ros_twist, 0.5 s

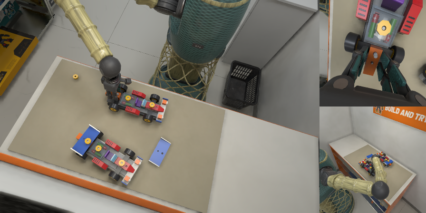R 560 -344 84, 0 0 -100, 100 -2 0, 36. Base. Camera 1020 -96 1083, -42 -1 -91, -26 96 11

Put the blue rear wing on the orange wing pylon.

twist: {linear: {x: 0.009, y: 0.013, z: 0.102}, angular: {x: 0.01, y: 0.00, z: 0.14}}
gripper: {position: 0.036}
cmd_vel: {linear: {x: 0.000, y: 0.000}, angular: {z: 0.000}}
